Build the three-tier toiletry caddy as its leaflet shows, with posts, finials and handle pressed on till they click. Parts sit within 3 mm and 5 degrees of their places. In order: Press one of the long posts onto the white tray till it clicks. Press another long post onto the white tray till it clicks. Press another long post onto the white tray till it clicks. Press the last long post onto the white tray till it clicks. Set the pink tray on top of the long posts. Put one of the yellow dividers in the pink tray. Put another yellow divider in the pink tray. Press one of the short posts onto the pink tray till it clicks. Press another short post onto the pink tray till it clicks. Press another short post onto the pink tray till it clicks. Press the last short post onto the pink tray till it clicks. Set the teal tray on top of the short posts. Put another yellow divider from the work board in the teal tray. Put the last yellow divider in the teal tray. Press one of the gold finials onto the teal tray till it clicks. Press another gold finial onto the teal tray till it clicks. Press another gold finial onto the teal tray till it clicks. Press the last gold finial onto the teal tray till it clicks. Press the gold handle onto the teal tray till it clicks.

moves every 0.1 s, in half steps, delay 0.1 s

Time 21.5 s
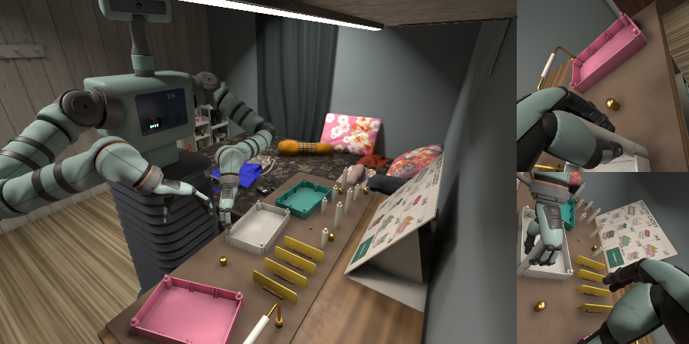C526 R454590373508600503596491528080t513490603i518589604m503590605e359566355 L471623410500600501497499600011t513472605i518448605m504448605e503579500

L500504502
L500512500502500500500t501490497i500506498
L500516500504500501500
L500520500506500499500
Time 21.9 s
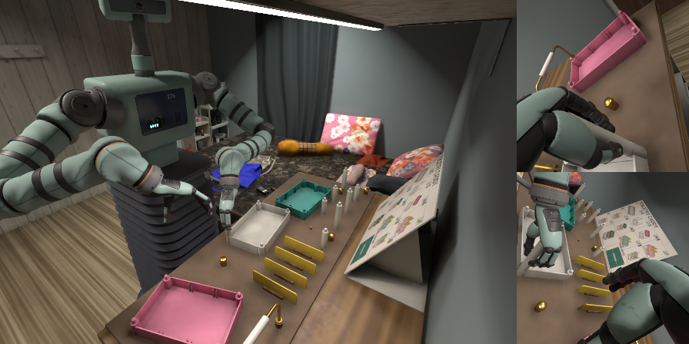C526 R454589373508600503596491528080t513490603i518589604m503590605e359566355 L471624409500600501497499600011t513472605i518449605m504448604e502580499

L502526500506500499500t501488496i499506498m500503499
L502528500t501486495i499507498
L501524502504500501500t501485495
hold
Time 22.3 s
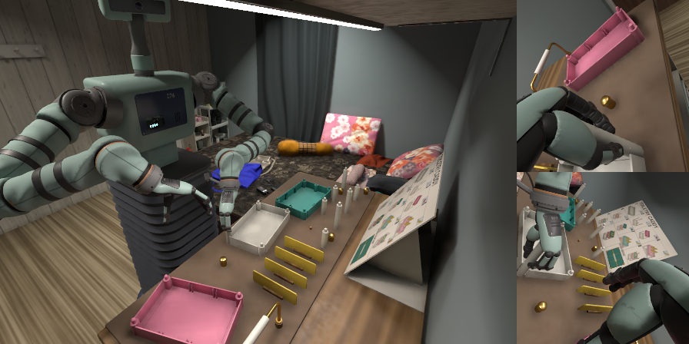C526 R454589374508600503596491528080t513490603i518589604m503590605e360566355 L471626409499600504497496600010t514472604i518450604m504449604e502579498

L501524502502500499500
hold
L501522504t500488497i500504499m500502500
L501514502t500496499i500501500m500501500
L501506502t500501500i500499500m500499500
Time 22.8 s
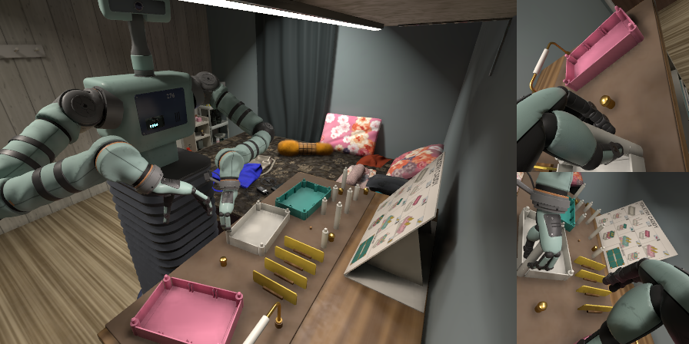C526 R454589374508600503596491528080t513490603i518589604m503590605e360566355 L471626409499600505497495600010t513473605i518450604m503449604e502579497

L501500504t500501500i500499500
L501496504t500501500i500498500m500498500
L501494504t500502500i500498500m500497500
Lt500506499i500494500m500494500
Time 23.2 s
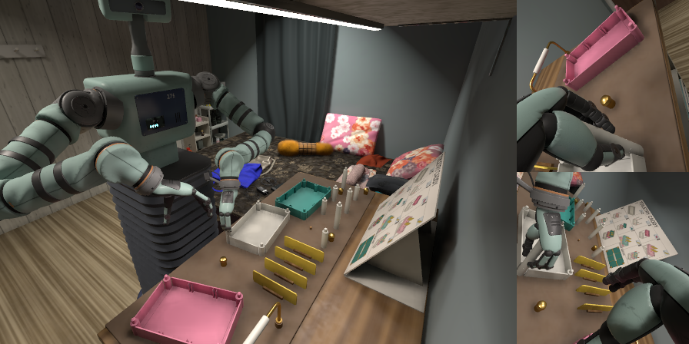C526 R455590373508600503596491528080t513490603i518589604m503590605e359566354 L471626409500600505497495600014t514475605i518449605m503448604e502579497

Lt499512500i500486500m500488501
L500494502t499510500i500489501m500491501
L500486502t499506500m500494501
L499472504
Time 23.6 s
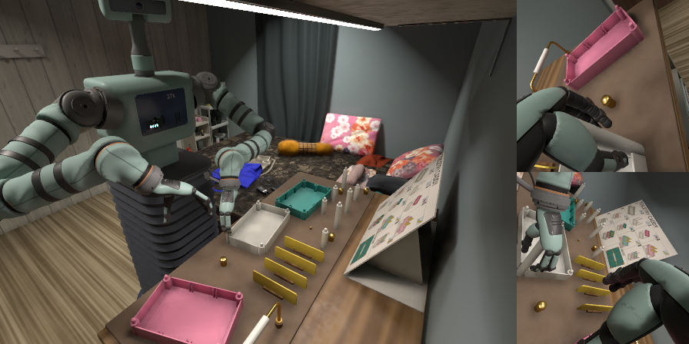C526 R454590373508600503596491528080t513490603i518589604m503590605e359566354 L471625409500600505497495600034t513484605i518437605m503438605e502579497

L499446504e518468492
L500420502
L500408502
L505408503500498500500
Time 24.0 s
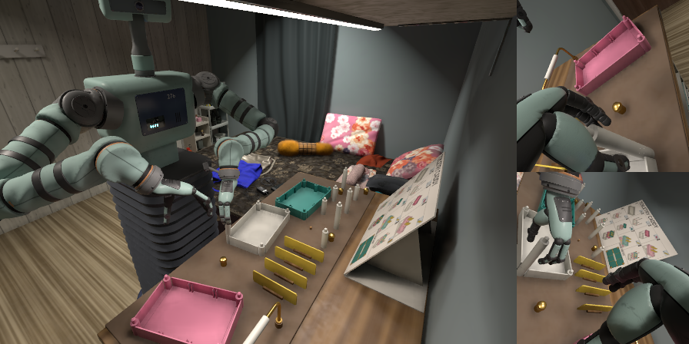C526 R455590373508600503596491528080t513490603i518589604m503590605e359566355 L471612409500600505497495600038t513486604i518435606m503436605e507569495

L537432509500488500500
L571462514500478500500
L592484519498470500500
L600496521498466500500
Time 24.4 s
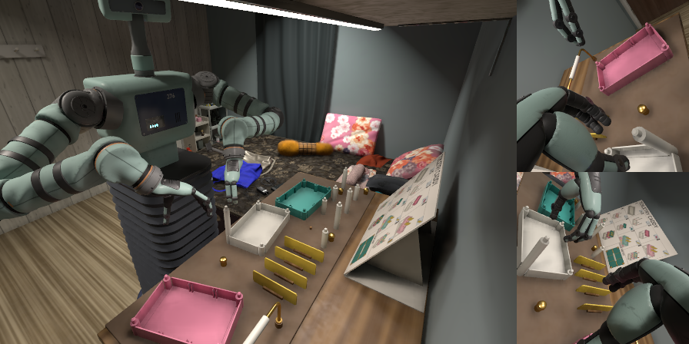C526 R454590373508600503596491528080t513490603i518589604m503590605e359566355 L479600410499600505488495599038t513486604i518435606m503436605e511563497

L602500519499466498500
L600504519499468498500
L600506519499466498500
L600506519499466498500
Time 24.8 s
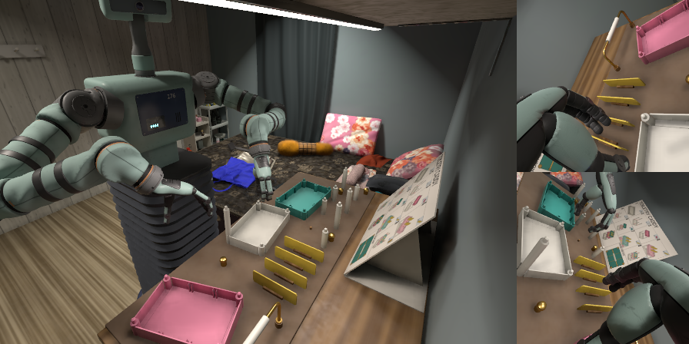C526 R455590373508600503596491528080t513490603i518589604m503590605e359566355 L502600414499600503464496593038t513486604i518435606m503436605e514561506

L602506519499466498500
L602506519499466498500
L600508519499468498500
L600508519499468498500
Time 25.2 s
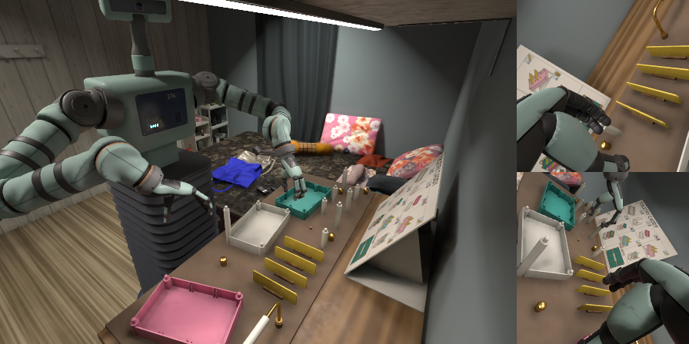C526 R455590373508600503596491528080t513490603i518589604m503590605e359566355 L524602418499600502441497581038t513486604i518435606m503436605e515560511

L600508519497466497500
L600508519497466497500
L598510519499466498500
L592514517499468498500
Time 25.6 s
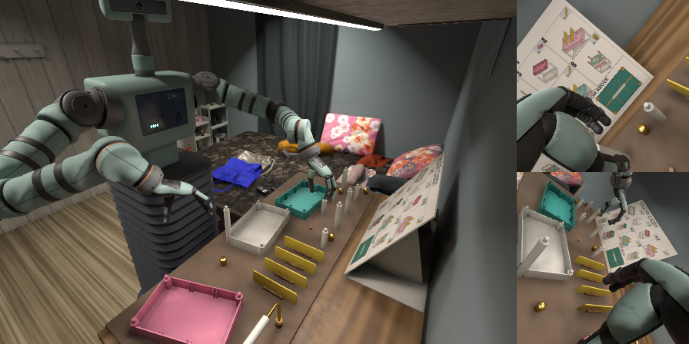C526 R455590373508600503596491528080t513490603i518589604m503590605e359566355 L547604422499600500423499563038t513486604i518435606m503436605e515560510

L565524511499478498500
L537530509500486498500
L513520505
L501504502
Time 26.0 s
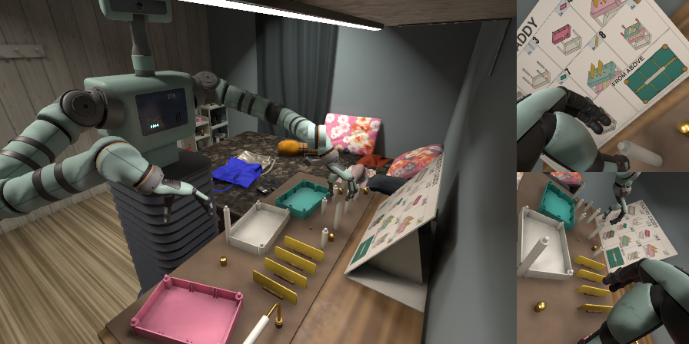C526 R455590373508600503596491528080t513490603i518589604m503590605e359566355 L563611425499600500412499548038t513486604i518435606m503436605e514561505

L498498501499500498500
hold
L498496501
L498500501t500497500i500504500m500503500
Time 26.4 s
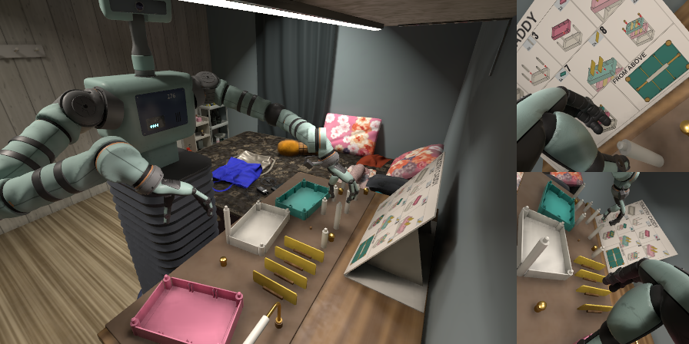C526 R454590373508600503596491528080t513490603i518589604m503590605e359566355 L563611425500600500412500548038t513486604i518435606m503436605e514561505

L498526501t500494500i500506500m500505500
L498554501i500506500m500505500
L498572500t500495500i500507500m500505500
L500576502t500496500i500507500m500505500
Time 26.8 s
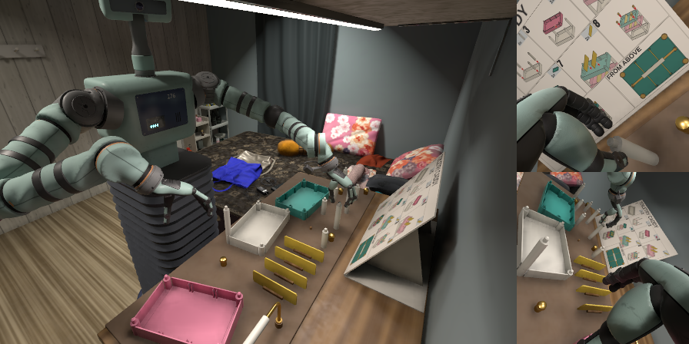C526 R455590373508600503596491528080t513490603i518589604m503590605e359566355 L563617425500600500412500548029t513481604i518441606m503440605e512564504

L500562502t500496500i500507500m500505500
L497546503t500496500i500507500m500505500
L497524503t500496500i500507500m500505500
Lt500496500i500507499m500505500
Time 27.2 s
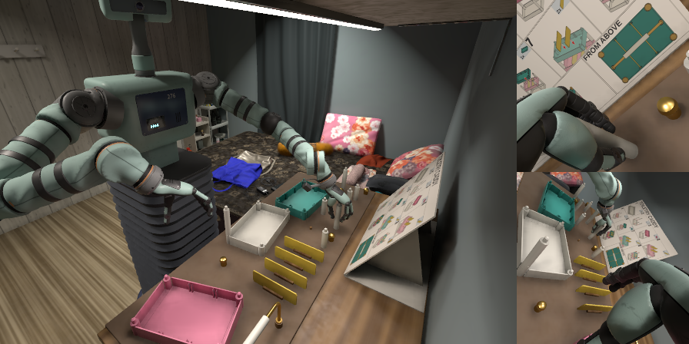C526 R455590373508600503596491528080t513490603i518589604m503590605e359566355 L563632425500600500412500548017t513477605i518449606m503446605e509570501

Lt499500500i500502499m500505500
Lm500506500
Lt500496499i499504499m500501499
Lt501490497i499507498m500501498
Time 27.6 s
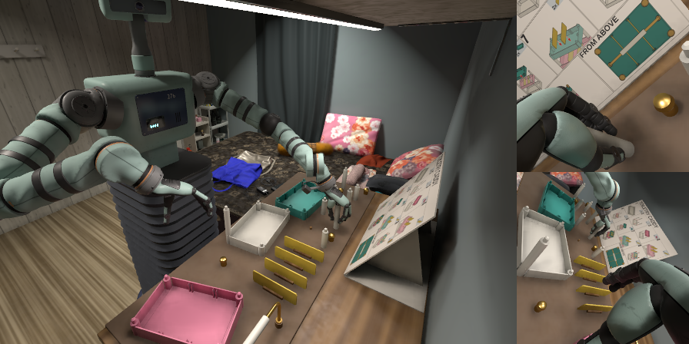C526 R454590373508600503596491528080t513490603i518589604m503590605e359566355 L563633425500600500412500548013t512477605i518452606m503451606e508570500

Lt501486496i499509497m500502498
Lt501488497
hold
hold
